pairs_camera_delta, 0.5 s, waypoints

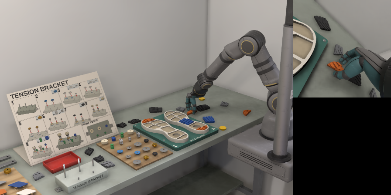R 223 64 2063, 3 93 37, -37 -33 87, 34, tips 13 16 105, 18 63 106, 3 63 106. Base. Camera 844, -4 -93 -37

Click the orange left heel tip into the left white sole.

position x=+0 y=-1 z=-1 rotation rx=+0.0 ry=+0.0 rz=+0.1 grip=-11 thumb thumb_x=+0 thumb_y=+5 thumb_z=+0 index index_x=+0 index_y=-7 index_z=+0 middle middle_x=+0 middle_y=-5 middle_z=+0 | base forward=+0 left=+0 turn_left=+0.0
